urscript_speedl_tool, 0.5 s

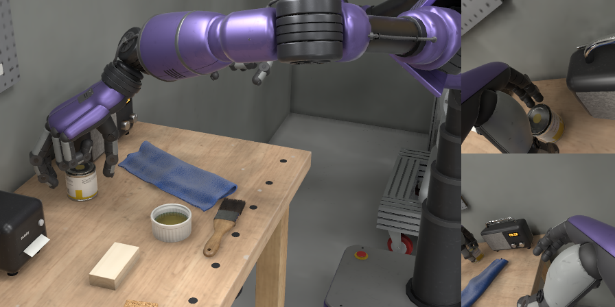R 18 785 1922, -34 58 -74, -91 0 41, 105, tips 26 17 218, 41 147 220, 11 148 219, -17 71 116, -37 68 104. L -352 878 1533, -3 100 -1, 95 3 31, 105, tips 26 -16 217, 41 -147 219, 11 -148 219, -17 -70 115, -37 -68 104. Camera 940, 0 48 88, 100 0 0

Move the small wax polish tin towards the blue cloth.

speedl(in_tool([0.000, 0.000, 0.000, 0.00, 0.00, 0.00]), a=5) # right
rq_move(96) # right
set_thumb([0.000, 0.000, 0.000]) # right
set_index([0.000, 0.000, 0.000]) # right
set_middle([0.000, 0.000, 0.000]) # right
set_ring([0.000, 0.000, 0.000]) # right
set_little([0.000, 0.000, 0.000]) # right
speedl(in_tool([0.000, 0.000, 0.000, 0.00, 0.00, 0.00]), a=5) # left
rq_move(158) # left
set_thumb([0.000, -0.042, 0.000]) # left
set_index([0.000, 0.046, 0.000]) # left
set_middle([0.000, 0.048, 0.000]) # left
set_ring([0.000, 0.000, 0.000]) # left
set_little([0.000, 0.000, 0.000]) # left
